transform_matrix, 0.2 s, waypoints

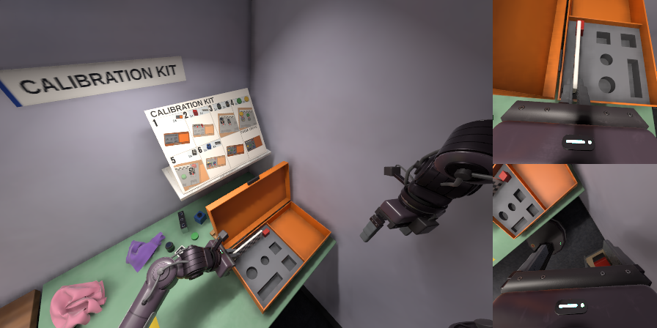R 303 -413 323, 0 0 -100, 0 -100 0, 110. L 414 -12 74, 34 -57 -75, -86 -51 0, 7. Base. Head -9 39. Camera 138 -15 740, 77 -12 -63, -15 -99 0
right matrix: 1.000 0.000 -0.003 0.303 0.000 -1.000 0.002 -0.413 -0.003 -0.002 -1.000 0.323; gripper: 0.110
left matrix: 0.389 -0.858 0.335 0.414 -0.644 -0.513 -0.568 -0.012 0.659 0.005 -0.752 0.074; gripper: 0.007
base: 0.000 0.000 0.000
head: -0.149 0.680

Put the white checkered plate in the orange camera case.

right matrix: 1.000 0.000 -0.002 0.303 0.000 -1.000 0.002 -0.413 -0.002 -0.002 -1.000 0.323
left matrix: 0.382 -0.858 0.343 0.412 -0.633 -0.513 -0.580 -0.010 0.673 0.005 -0.739 0.069; gripper: 0.000
